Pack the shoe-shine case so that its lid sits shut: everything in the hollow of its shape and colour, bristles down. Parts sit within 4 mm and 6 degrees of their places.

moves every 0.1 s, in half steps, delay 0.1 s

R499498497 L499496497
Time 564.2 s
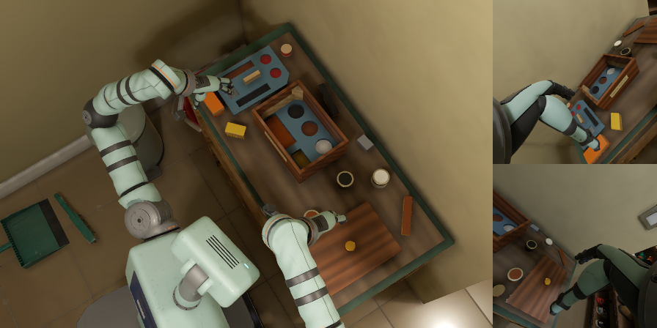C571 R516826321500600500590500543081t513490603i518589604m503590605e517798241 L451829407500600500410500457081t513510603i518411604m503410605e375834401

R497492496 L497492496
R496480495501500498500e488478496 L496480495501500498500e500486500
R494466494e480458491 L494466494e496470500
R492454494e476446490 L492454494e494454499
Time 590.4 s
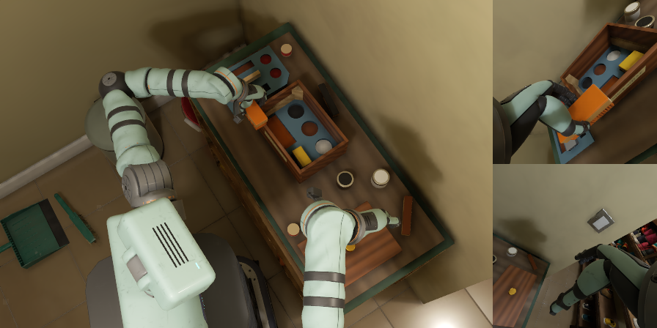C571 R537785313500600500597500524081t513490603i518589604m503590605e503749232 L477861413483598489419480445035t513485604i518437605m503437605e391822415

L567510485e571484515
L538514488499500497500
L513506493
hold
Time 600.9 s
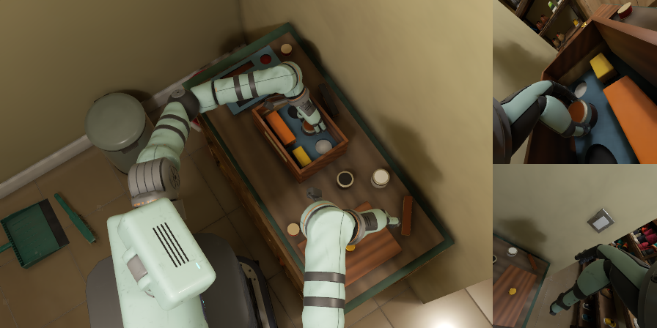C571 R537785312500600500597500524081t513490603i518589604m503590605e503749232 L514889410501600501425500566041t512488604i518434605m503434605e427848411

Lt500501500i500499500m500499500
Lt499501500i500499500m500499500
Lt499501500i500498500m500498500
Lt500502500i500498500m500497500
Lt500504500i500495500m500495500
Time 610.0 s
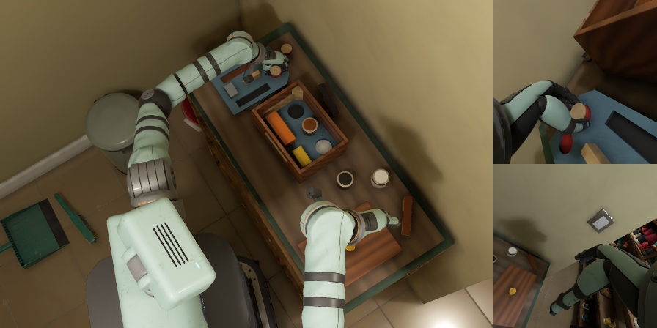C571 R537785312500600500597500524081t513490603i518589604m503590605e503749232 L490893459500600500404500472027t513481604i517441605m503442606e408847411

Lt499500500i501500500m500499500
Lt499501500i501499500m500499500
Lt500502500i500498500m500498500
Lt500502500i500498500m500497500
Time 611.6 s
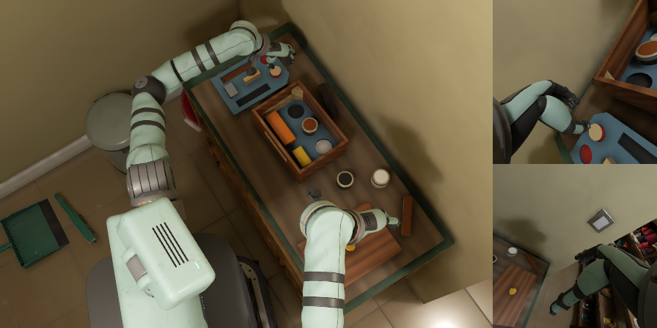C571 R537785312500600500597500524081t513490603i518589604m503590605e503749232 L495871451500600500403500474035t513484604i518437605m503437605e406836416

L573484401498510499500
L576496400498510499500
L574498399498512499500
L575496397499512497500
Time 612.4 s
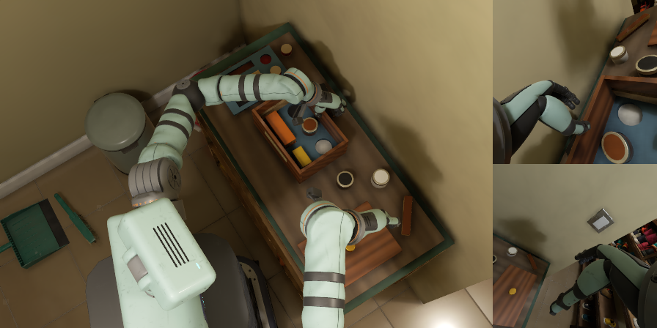C571 R537785312500600500597500524081t513490603i518589604m503590605e503749232 L531868405500600500400500492035t513485604i518437605m503437606e437842413

L574496399501510498500
L575496397499510497500
L574496399498512499500
L572496398498512499500
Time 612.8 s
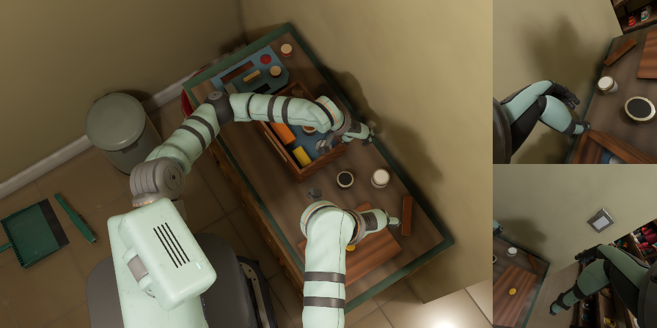C571 R537785312500600500597500524081t513490603i518589604m503590605e503749232 L548868383499600500400499500035t513485604i518437605m503437606e457844403

L572496398501510498500
L574496399501510498500
L574498399499512497500
L570504401499512497500
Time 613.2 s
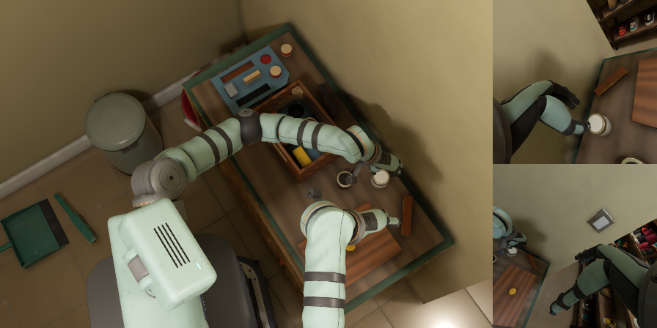C571 R537785312500600500597500524081t513490603i518589604m503590605e503749232 L565868361500600500400500509035t513485604i518437605m503437606e475842388

L567514408500510500500
L555536425500506500500
L539556444499506497500
L520558470
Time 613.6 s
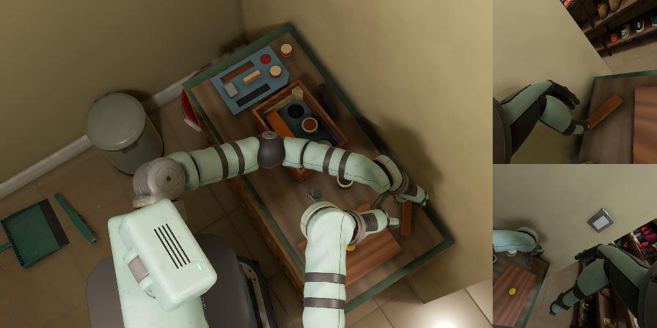C571 R537785312500600500597500524081t513490603i518589604m503590605e503749232 L577874345499600500401499514035t513485604i518437605m503437606e485840375

L506552489
L498530499
L497508501
hold
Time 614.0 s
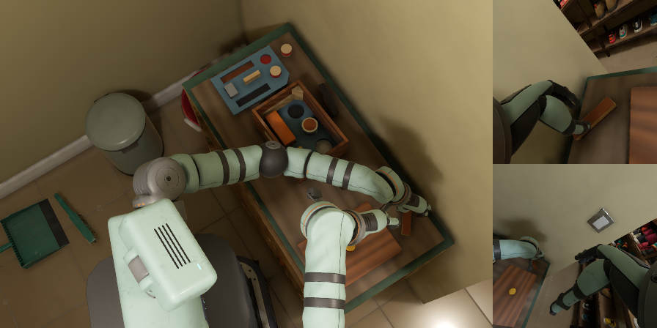C571 R537785312500600500597500524081t513490603i518589604m503590605e503749232 L579883343500600500401500515035t513485604i518437605m503437606e486842369

hold
L497518501
L497538501t500497500i500502500m500503500
L497544501m500502500
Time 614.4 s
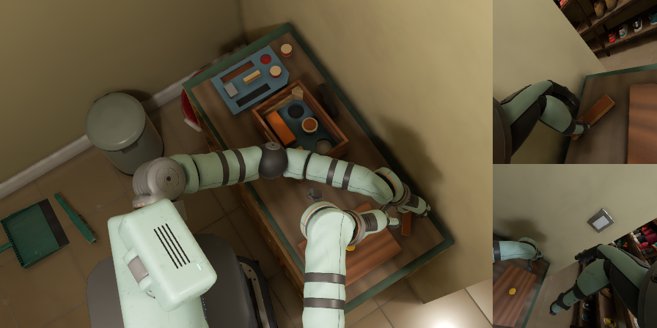C571 R537785312500600500597500524081t513490603i518589604m503590605e503749232 L579886343500600500401500515035t513485604i518437605m503437606e486843369

L497540501t500491499i500505500m500503499
L496522500t500496500m500505500
L496504498t500496500i500508500m500505500
Lt500497500i500504500m500505500
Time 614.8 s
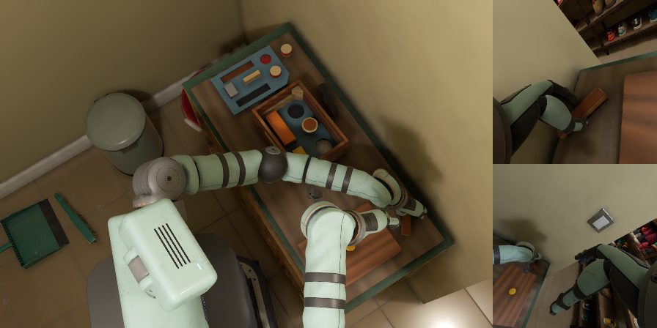C571 R537785312500600500597500524081t513490603i518589604m503590605e503749232 L579894343500600500401500515024t513478604i518442605m503442605e485845367

Lt500497500i500505500m500505500
Lt500499500i500501500m500501500
Lt500493498i500505499m500502499
Lt501485496i500509497m501504498
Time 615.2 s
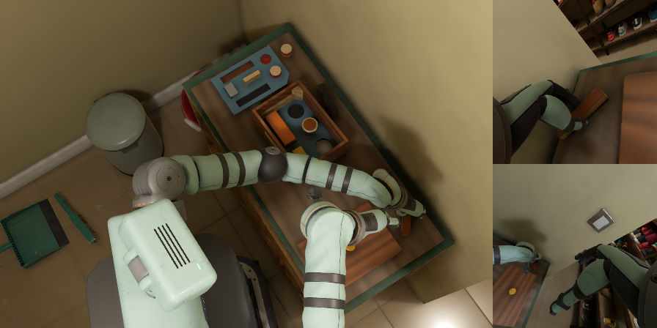C571 R537785312500600500597500524081t513490603i518589604m503590605e503749232 L579894343500600500401500515020t513477604i518446605m503445605e485845366

L497492501t502482494i500511496m501505498
L496472500i499511496
L496448498t502482494i499512496m500507497
L496416500
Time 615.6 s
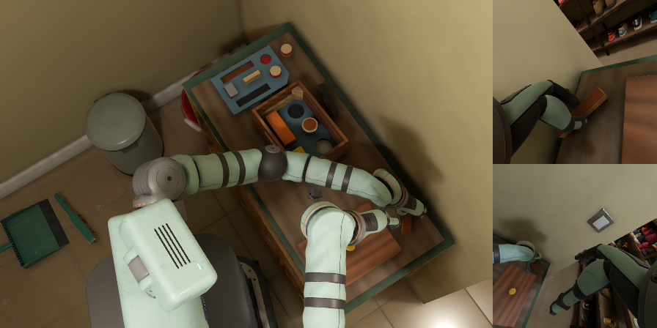C571 R537785312500600500597500524081t513490603i518589604m503590605e503749232 L579888343500600500401500515017t513475604i518446605m504445605e485844368

L490390506500496500500
L470390527500484500500
L448404552500472500500
L426438572499460502500
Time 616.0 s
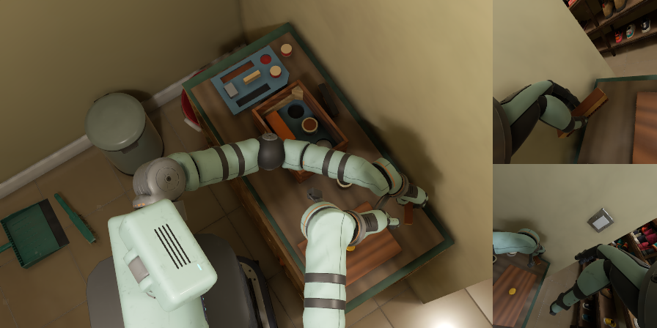C571 R537785312500600500597500524081t513490603i518589604m503590605e503749232 L573866349501600500400501504017t513476604i518446605m504446605e483841378

L411472587501452503500
L406492593501450503500
L406496593499450502500
L406498593501448503500
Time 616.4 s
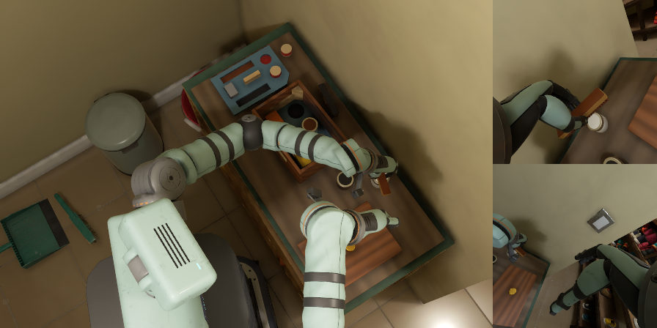C571 R537785312500600500597500524081t513490603i518589604m503590605e503749232 L556863366501600500404501472017t513476604i518446605m504446605e473845389

L406500593501448503500
L407498591502448501500
L405498590501448503500e430498547
L404498592501448503500e429492544
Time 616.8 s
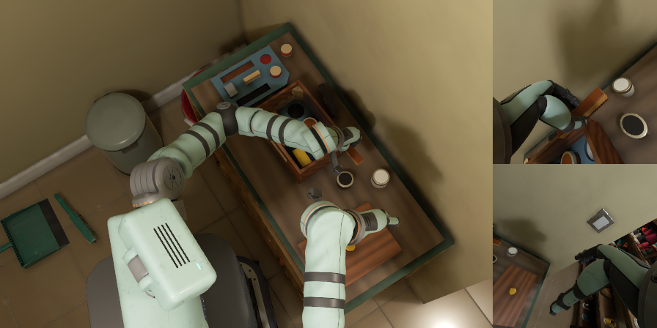C571 R537785312500600500597500524081t513490603i518589604m503590605e503749232 L533863389501600500425500434017t513476604i518446605m504446605e452848403

L406498593501448503500
L406498593501448503500
L407498591501448503500
L405498590501448503500
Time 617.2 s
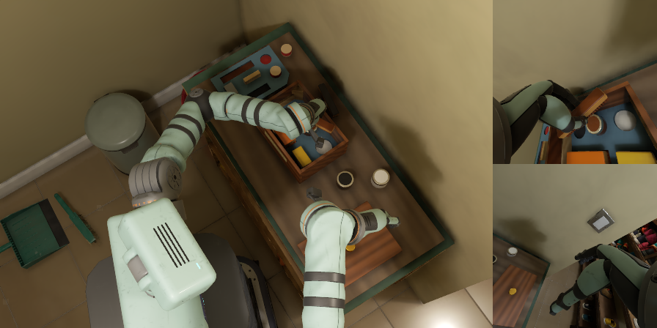C571 R537785312500600500597500524081t513490603i518589604m503590605e503749232 L512863409500600500456500410017t513476604i518446605m504446605e435844412

L404498592502448501500e422470527
L404498592502448501500
L406498593499448502500e426440524
L406498593499448502500e431434520
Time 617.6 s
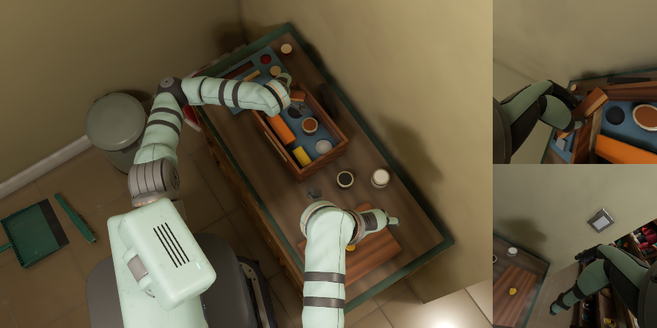C571 R537785312500600500597500524081t513490603i518589604m503590605e503749232 L494863427501600500488500401017t513476604i518446605m504446605e421839416

L404498592502448501500e439454508
L404498592502448501500e447470501
L408502589501448503500e458480498
L417520580501454503500e467500494
